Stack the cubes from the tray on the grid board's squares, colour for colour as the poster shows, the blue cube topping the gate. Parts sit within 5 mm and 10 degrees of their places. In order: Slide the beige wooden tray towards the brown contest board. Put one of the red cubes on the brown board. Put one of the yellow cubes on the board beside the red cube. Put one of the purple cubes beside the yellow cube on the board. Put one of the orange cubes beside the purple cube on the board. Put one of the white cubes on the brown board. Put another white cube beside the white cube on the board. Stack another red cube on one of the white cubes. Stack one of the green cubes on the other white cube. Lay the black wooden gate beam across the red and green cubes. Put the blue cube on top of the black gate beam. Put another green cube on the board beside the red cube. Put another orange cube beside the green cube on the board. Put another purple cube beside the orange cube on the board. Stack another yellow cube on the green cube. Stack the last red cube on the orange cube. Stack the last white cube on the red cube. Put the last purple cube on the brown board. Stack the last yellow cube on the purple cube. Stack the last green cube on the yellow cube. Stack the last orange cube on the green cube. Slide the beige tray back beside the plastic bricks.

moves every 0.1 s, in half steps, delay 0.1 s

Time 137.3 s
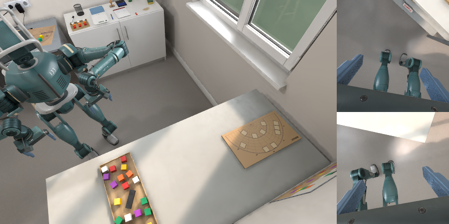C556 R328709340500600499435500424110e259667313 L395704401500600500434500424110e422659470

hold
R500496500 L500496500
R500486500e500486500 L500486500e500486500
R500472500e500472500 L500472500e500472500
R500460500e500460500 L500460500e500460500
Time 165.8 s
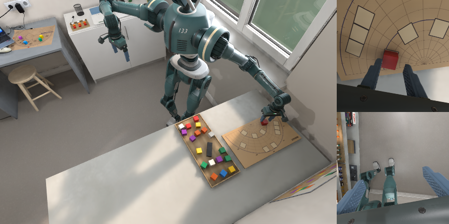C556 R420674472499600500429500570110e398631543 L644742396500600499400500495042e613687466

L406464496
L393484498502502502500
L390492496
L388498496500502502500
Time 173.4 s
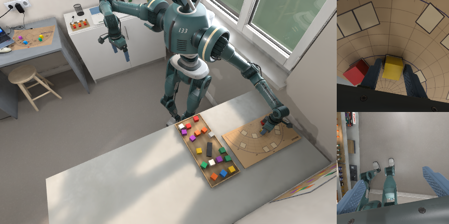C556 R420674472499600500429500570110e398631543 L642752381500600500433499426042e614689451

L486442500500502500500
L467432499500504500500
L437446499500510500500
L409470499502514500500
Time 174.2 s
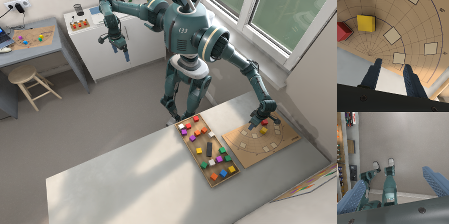C556 R420674472499600500429500570110e398631543 L616738381501600500422500437042e614689456

L393500500500518502500
L393502498500518500500e493514481
L394502497500518500500
L395504499500516502500
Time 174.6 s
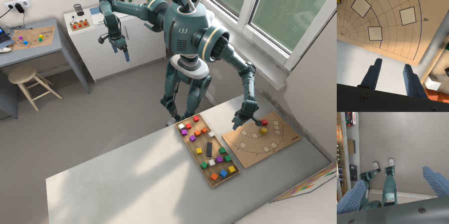C556 R420674472499600500429500570110e398631543 L590738381501600500414501449042e611693452

L395504499500516502500
L394504497500518502500e493508451
L394504497500518500500e499498437
L397506499500516500500e488508435
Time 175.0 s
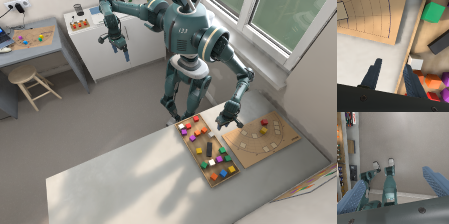C556 R420674472499600500429500570110e398631543 L568739380501600500408501460042e609695442

L397506499500516502500
L395506499500518502500e469516428
L395508499500518502500e468506420
L397510499500518502500e453514428
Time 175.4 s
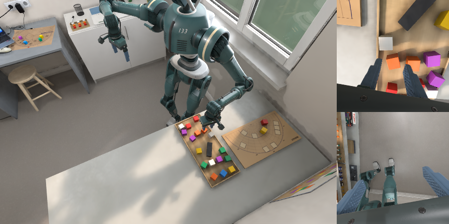C556 R420674472499600500429500570110e398631543 L545741380501600499404501472042e603698426

L397512499500516502500e435524441
L397514499500516502500e424528453
L407516500500516502500
L421520500500514500500
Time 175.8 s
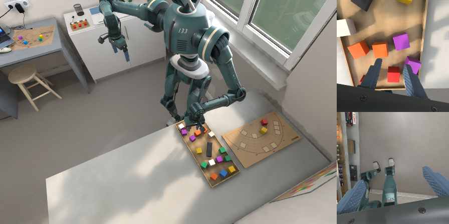C556 R420674472499600500429500570110e398631543 L524744380501600500401501484042e588704416

L445520500500510500500
L467518499
L486512500500502502500
L496504501
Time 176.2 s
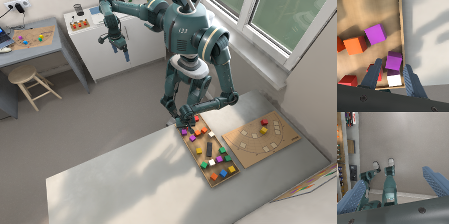C556 R420674472499600500429500570110e398631543 L516747380501600500401501488042e581706414

hold
hold
L500508500500496500500
L500520500500494500500
L500530500
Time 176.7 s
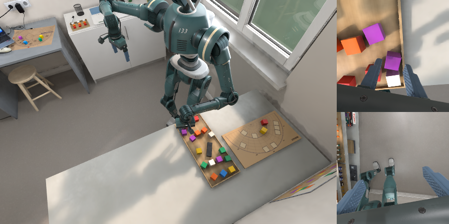C556 R420674472499600500429500570110e398631543 L516749380501600500401501487042e580707415

L500534500
L502528500
L502516502
L500506500
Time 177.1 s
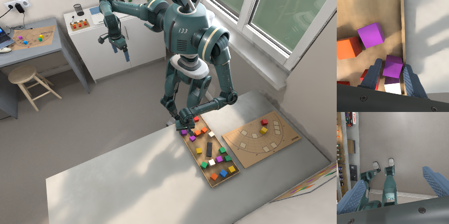C556 R420674472500600500429500570110e398631543 L516755380501600500401501486042e581707416

hold
hold
L500500500500500500479
hold
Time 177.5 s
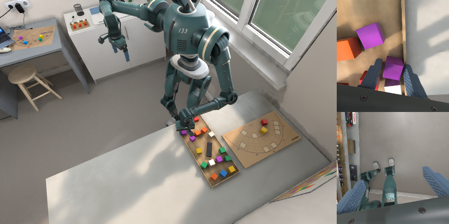C556 R420674472499600500429500570110e398631543 L516755380501600500401501486042e581707416

hold
hold
hold
hold
L500480500
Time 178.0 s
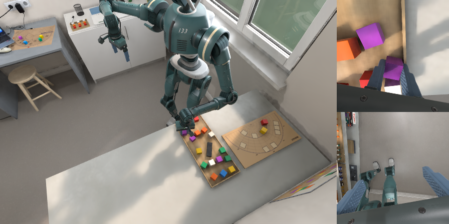C556 R420674472499600500429500570110e398631543 L516755380501600500401501486029e581707416

L500458500
L506432499e507488479
L518418499e528468459
L550430497e568438452
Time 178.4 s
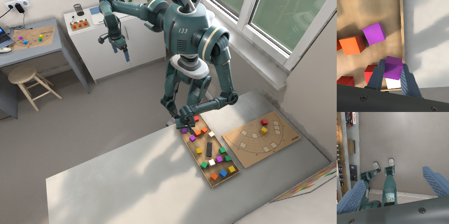C556 R420674472500600500429500570110e398631543 L517744380501600500401501486029e583704411

L582454496500502500500e602414463
L600476495e610414494
L604488495502502500500e599428526
L606496494502502500500e584444548
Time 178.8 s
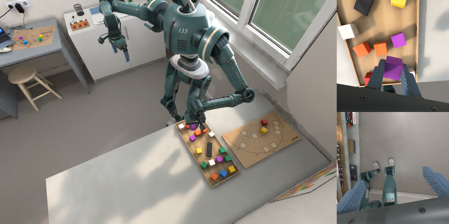C556 R420674472500600500429500570110e398631543 L531736379500600499401500487029e600691407

L606500494e572456562
L606506494500502498500e561466572
L608508494500504498500e543484583
L608510494e531492584
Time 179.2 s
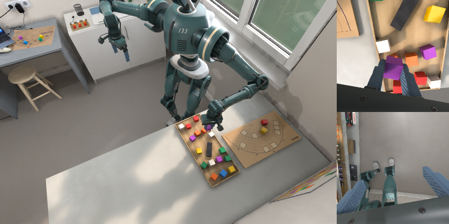C556 R420674472500600500429500570110e398631543 L556735378500600500401500490029e618680425

L609512496500502498500
L606514494e515498573
L606514494500502498500e502514568
L606514494500502498500e491524562
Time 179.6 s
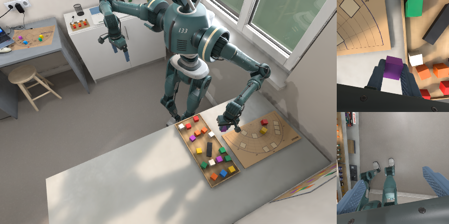C556 R420674472500600500429500570110e398631543 L576737377500600500400500491029e621679437

L606516494500502498500e487522550
L604520495500502498500e484524539
L604522495500502500500e486520526
L602524495500502500500e494506513
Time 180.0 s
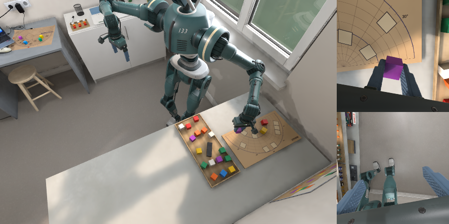C556 R420674472500600500429500570110e398631543 L602741375500600500400500493029e618684449

L596526496500502498500
L585528498500502498500
L570530496
L550534497
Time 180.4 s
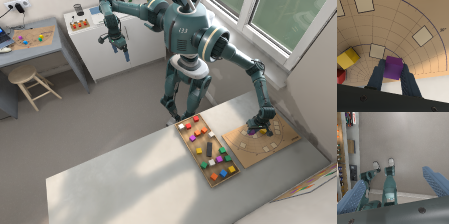C556 R420674472500600500429500570110e398631543 L622746374500600500400500495029e619683449

L532536497
L514530500
L504520499
L500510500
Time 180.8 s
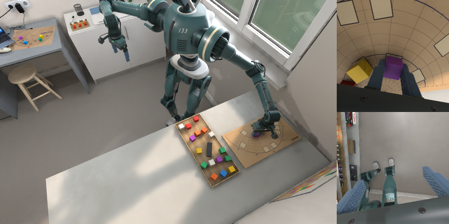C556 R420674472500600500429500570110e398631543 L628753374500600500400500495029e618684448

hold
L498502500
hold
L498502500500502500513
hold
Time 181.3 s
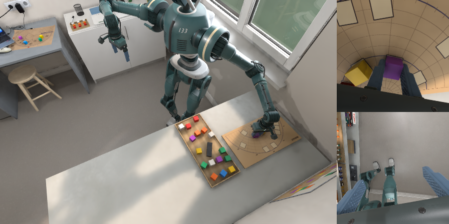C556 R420674472500600500429500570110e398631543 L627754374500600500400500495029e618684447

hold
hold
L500500500
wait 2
L500482500
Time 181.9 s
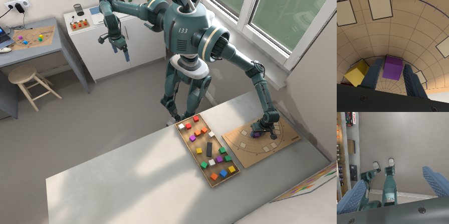C556 R420674472499600500429500570110e398631543 L627754374500600500400500496042e618685447

L498462500
L486440500500504500500e501500510
L470430500500510500500e498506510
L442446503500520500500
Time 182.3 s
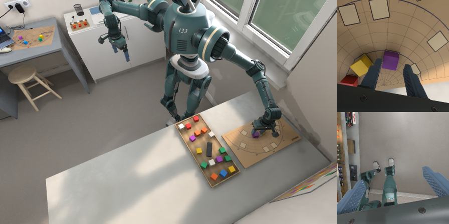C556 R420674472499600500429500570110e398631543 L624742374500600499400500499042e619684449

L414470505502530500500
L400488505502534500500
L396494505500536502500
L396500505500536502500
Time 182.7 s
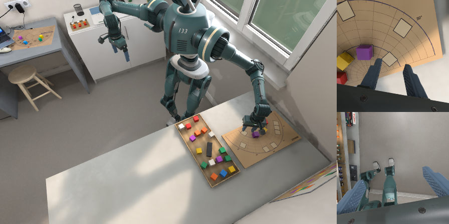C556 R420674472499600500429500570110e398631543 L604738375501600500403501523042e618684449

L396504505500536500500
L395506503500536500500
L397508503500536502500
L398510505500536502500
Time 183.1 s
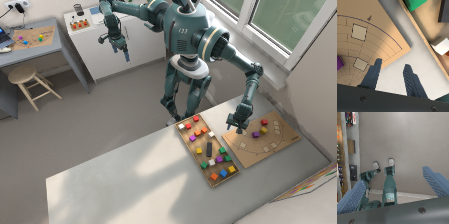C556 R420674472499600500429500570110e398631543 L582740376501600500412501548042e617686443

L398510505500536502500e493498440
L396508505500536502500e492496430
L398510505500536500500
L398512505500536500500
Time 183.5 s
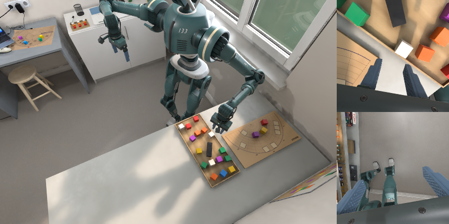C556 R420674472499600500429500570110e398631543 L563742377501600499426501567042e616686433

L399514503500534502500
L410516503500530502500
L424516503500526502500
L446516502500518502500
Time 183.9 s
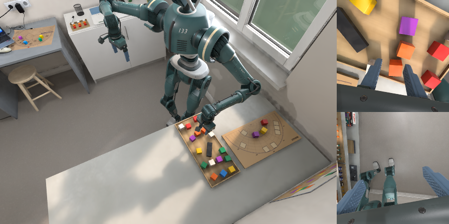C556 R420674472499600500429500570110e398631543 L541745378501600499446501584042e605691416

L468514501500512502500
L486508500
hold
hold
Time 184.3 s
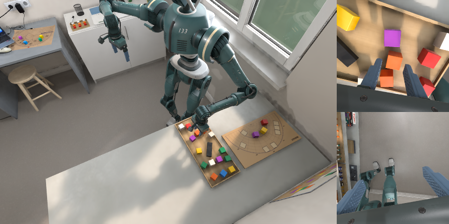C556 R420674472499600500429500570110e398631543 L537747378501600499450501587042e602693414

L498510500
L498520500500498500500
L498530500
L500532500500498500500
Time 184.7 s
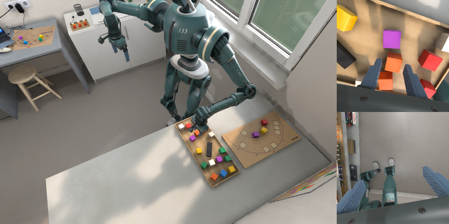C556 R420674472499600500429500570110e398631543 L536750378501600499450501586042e602693414

L500526500
L500516500
L500508500
hold
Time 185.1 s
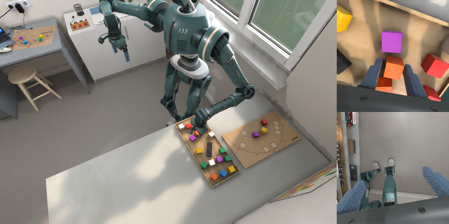C556 R420674472499600500429500570110e398631543 L536755378501600500449501586042e601695416

hold
L500500498500500500479
hold
hold
hold
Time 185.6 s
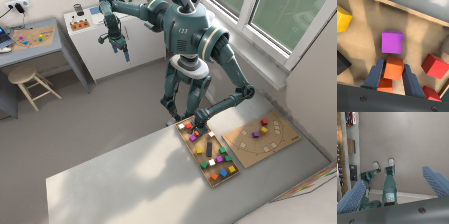C556 R420674472499600500429500570110e398631543 L536755378501600500449501586030e601695416

hold
hold
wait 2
L500484500500500500490
L504466501
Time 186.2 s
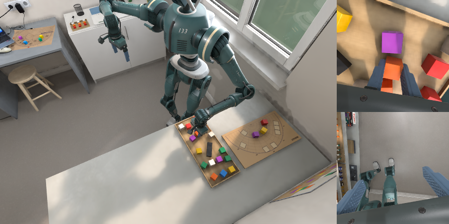C556 R420674472499600500429500570110e398631543 L536754378501600500449501586029e601695415

L516444502500498500500
L535432501500496500500
L561436501502494500500e547460519
L581452502502492500500e555460542
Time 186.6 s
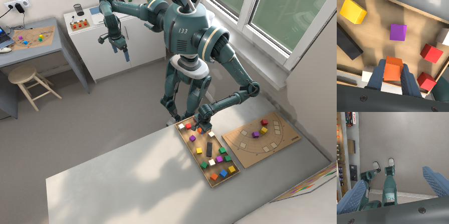C556 R420674472500600500429500570110e398631543 L541742378500600499448501585029e606690415

L596470504500488500500e553464561
L602486503500488498500e547472572
L606498503500488498500
L605508501500488498500
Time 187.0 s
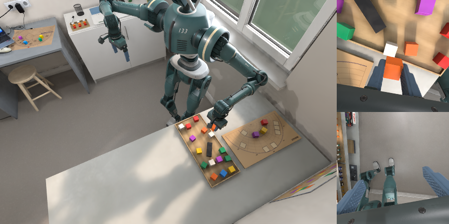C556 R420674472500600500429500570110e398631543 L564737379500600500440500580029e619682431

L605512501500488498500e519488572
L603514501500488498500e501508575
L602518503500488500500e484526571
L602522503500488500500e482524559
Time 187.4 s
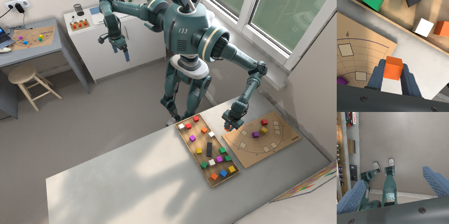C556 R420674472500600500429500570110e398631543 L584739379500600500434500575029e621681443

L597526502500488498500e488514542
L591528501500490498500e482520531
L577532503500492498500e483520521
L561536503500492498500
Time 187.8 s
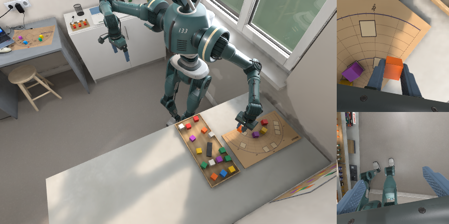C556 R420674472500600500429500570110e398631543 L606745380500600500428500569029e616687454

L543538502
L524536500500498500500
L510528501
L502520500
